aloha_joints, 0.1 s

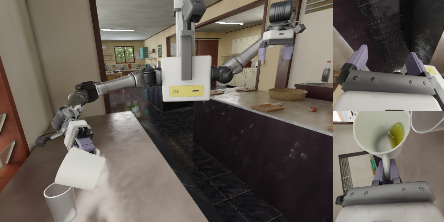R joints 74 62 -82 81 -41 35 11, 651 -361 179, 58 69 -43, -9 -47 -88, 12. L joints -1 127 25 116 133 -91 35, 353 358 444, 0 0 -100, 0 -100 0, 94. Torso joints 274. Base. Camera 1119 -77 445, -96 -5 -29, -4 100 -4
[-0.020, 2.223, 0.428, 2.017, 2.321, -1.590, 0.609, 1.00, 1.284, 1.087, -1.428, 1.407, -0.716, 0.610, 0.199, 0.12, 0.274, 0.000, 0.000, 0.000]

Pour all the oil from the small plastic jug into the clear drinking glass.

[-0.020, 2.223, 0.428, 2.017, 2.321, -1.590, 0.609, 1.00, 1.236, 1.083, -1.370, 1.377, -0.626, 0.641, 0.154, 0.00, 0.274, 0.000, 0.000, 0.000]
